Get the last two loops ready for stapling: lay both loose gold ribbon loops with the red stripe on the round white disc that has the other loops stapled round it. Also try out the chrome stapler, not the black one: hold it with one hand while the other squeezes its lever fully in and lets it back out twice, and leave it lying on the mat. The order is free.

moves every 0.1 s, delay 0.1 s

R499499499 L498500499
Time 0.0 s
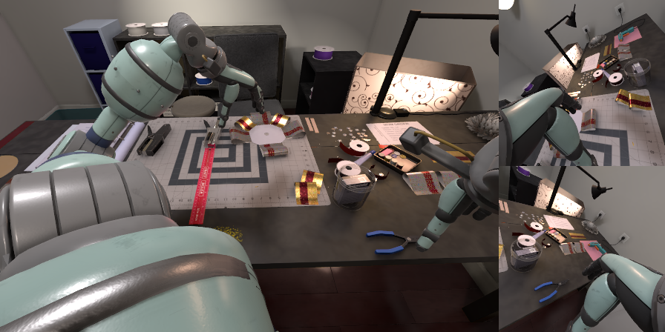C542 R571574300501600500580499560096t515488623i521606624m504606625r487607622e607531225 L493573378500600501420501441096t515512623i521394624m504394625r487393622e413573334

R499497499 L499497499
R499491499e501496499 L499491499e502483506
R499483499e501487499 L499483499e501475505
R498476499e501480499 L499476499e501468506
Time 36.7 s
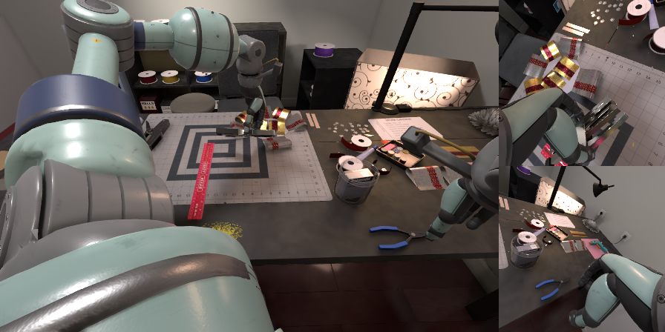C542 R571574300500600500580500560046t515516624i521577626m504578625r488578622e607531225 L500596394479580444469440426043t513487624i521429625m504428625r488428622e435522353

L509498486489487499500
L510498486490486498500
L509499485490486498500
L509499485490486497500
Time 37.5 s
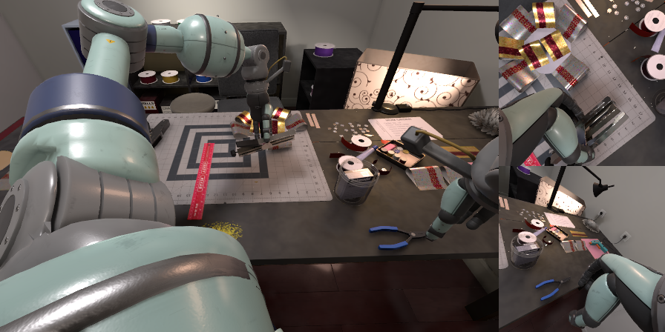C542 R571574300500600500580500560046t515516624i521577626m504578625r488578622e607531225 L512596382511559420492420440043t513487624i521429626m504428625r488428622e439523354

R489500503502495501500 L510499483492486495500
R481502507503491501500 L510500483493485495500
R474503512504487502500 L510500483494485495500
R469504514505484502500 L509501482495485495500
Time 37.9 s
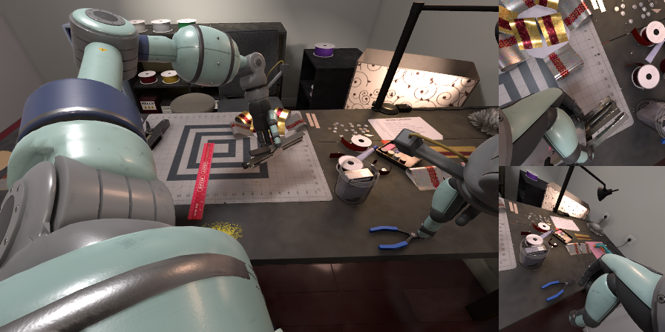C542 R567574302499600503576499565046t515516624i521577626m504578625r488578622e606532226 L518596375532548418498414449043t513487624i521429626m504428625r488428622e434527354

R467503515505482502500 L510501482496484495500
R466504515505482503500 L510502481496484495500t504466492
R466504516506482503500 L510503480496484495500
R466504516506482503500 L510503479497483496500
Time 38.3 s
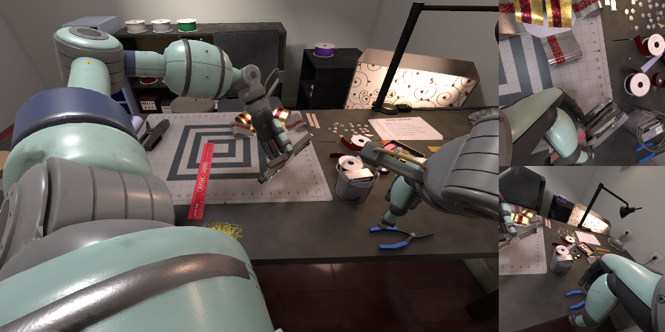C542 R554576309494599509557496582046t515516624i521577626m504578625r488578622e604535230 L525597368554539425502411454043t513487624i521429626m504428625r488428622e427533351

R466504516506482503500 L510503479498483496500
R466508517505483503500 L509505480498484496500
R465511520505484503500 L508510481498485496500
R469516521504488502500 L504514486499489497500
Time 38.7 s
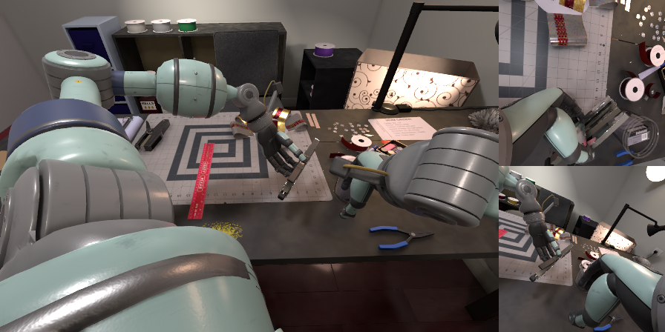C542 R539579317487598514534491594046t515516624i521577626m504578625r488578622e601539235 L531600361573533440507409459043t514487624i521429626m504428625r488428622e420540348

R475519521503493501500 L499515492e515485510
R482519517502497501500 L497510496e517483510
R487515513
R492510506
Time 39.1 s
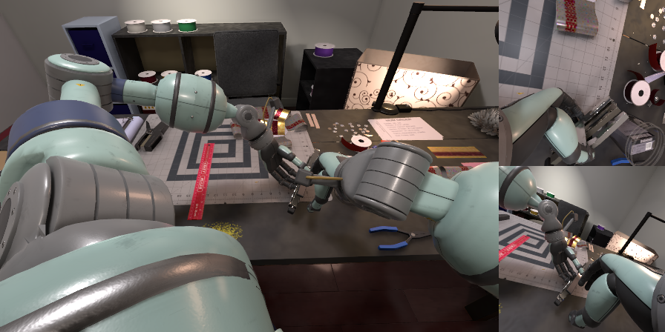C542 R528587326483597516522488597046t515516624i521577626m504578625r488578622e595546241 L534607358579530447508409460043t514487624i521429626m504428625r488428622e421541348

L496496498
R499500499500500500500
hold
hold
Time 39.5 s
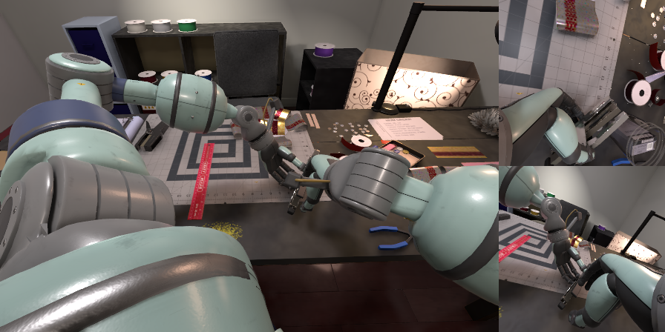C542 R527589328483597516522488597046t515516624i521577626m504578625r488578622e593547243 L534607358579530447508409460043t514487624i521429626m504428625r488428622e421541348

hold
R498498498 L497496498499499500500
hold
R498498498 L497496497500500500500
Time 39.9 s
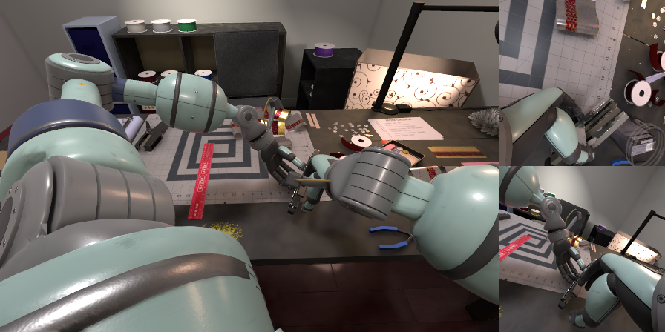C542 R527589328483597516522488597046t515516624i521577626m504578625r488578622e593547243 L534606358580530447509408461043t514487624i521429626m504428625r488428622e421541348

hold
L497497498
hold
L497498498
L496501498
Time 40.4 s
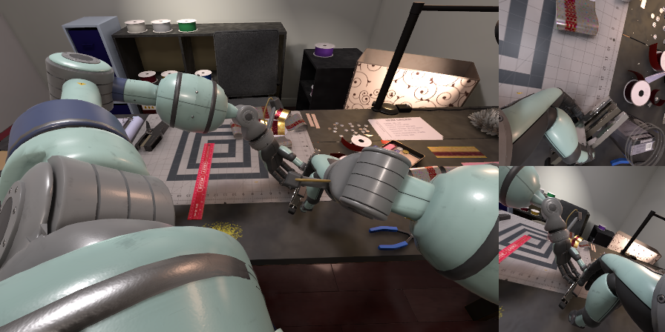C542 R527589327483597516522488597046t515516624i521577626m504578625r488578622e593547243 L534606358579530447509409460043t514487624i521429626m504428625r488428622e421541348

R498502499 L496505498
R497510501 L497506498
R496519502e498518499 L497504498t505466492m500508498
R495524501 L497501498
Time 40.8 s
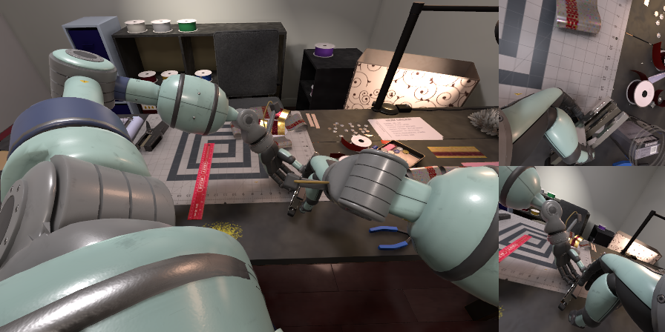C542 R526591328483597516522488597046t515516624i521577626m504578625r488578622e592548243 L534609358579530447509408461043t514487624i521429626m504428625r488428622e422540349

R494526501 L496500498
R494526501
R494525500e496527496
R495523499e495531495
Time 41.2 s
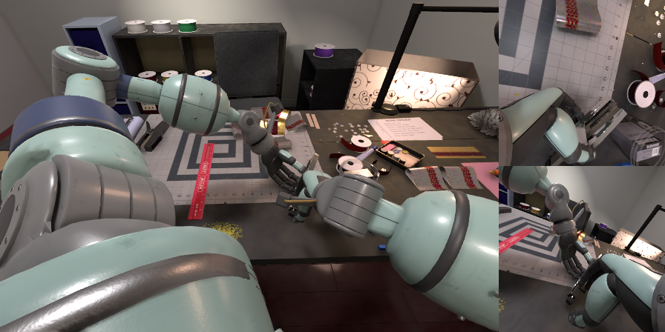C542 R524601329483597517522487597045t515516624i521577625m504577625r488578622e590556244 L534610358579531448509409460043t516487624i521429626m504429625r488429622e423539350

R496526499e496526495 Lt502466492
R497529500496499500500m500502502e496518497
R497531500e496515498
R497531499i500502501e495518497
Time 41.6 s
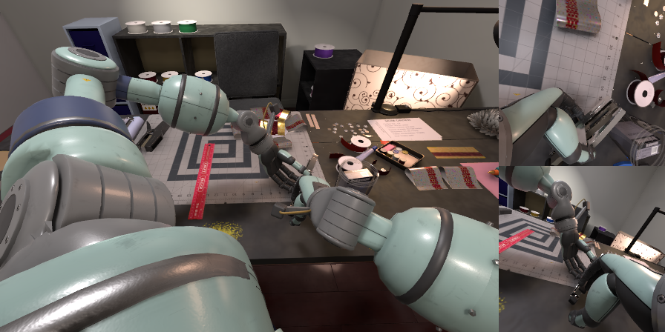C542 R523604330483596521522483596044t515516624i521576625m504576623r488578622e589564244 L534609359580530447508409460043t515487624i521429626m504428625r488428622e423539350

R498530499m500503503e495518497
Re496514497
Ri500502502m499504504
hold
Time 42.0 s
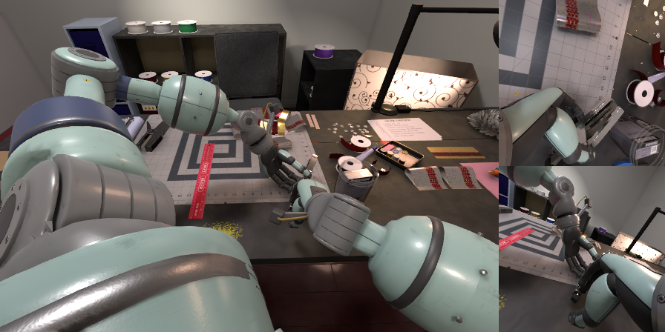C542 R523607331483596522522481596045t515516624i521576624m504576623r488578622e588568243 L534609359580529447507409460043t515487624i521430626m504428625r488428622e423540351

Rm499504505 Lt501466492
Ri501503502m499505505
R499526499
hold
Rm499506504
R499527499i501505500m499507504
